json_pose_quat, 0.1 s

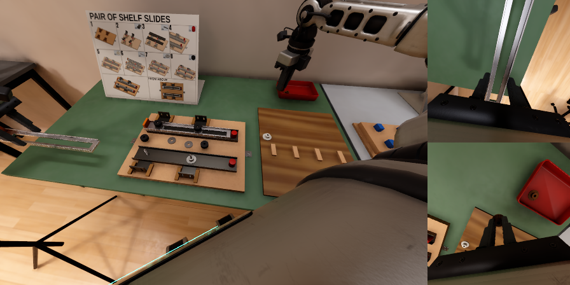R 440 -468 80, 0 1 -100, 17 -99 0, 15. L 555 344 77, 0 0 -100, -84 54 0, 38. Base. Head -25 54. Camera 106 -30 392, 53 -24 -81, -42 -91 0
{"right": {"position": [0.440, -0.468, 0.080], "rotation": [0.002, -0.996, -0.085, 0.000], "gripper": 0.015}, "left": {"position": [0.555, 0.344, 0.077], "rotation": [0.001, -0.481, 0.877, -0.002], "gripper": 0.038}, "base": [0.000, 0.000, 0.000], "head": [-0.433, 0.950]}

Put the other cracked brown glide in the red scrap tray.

{"right": {"position": [0.444, -0.522, 0.080], "rotation": [-0.001, -1.000, 0.028, 0.002], "gripper": 0.012}, "left": {"position": [0.555, 0.344, 0.078], "gripper": 0.030}, "head": [-0.432, 0.949]}
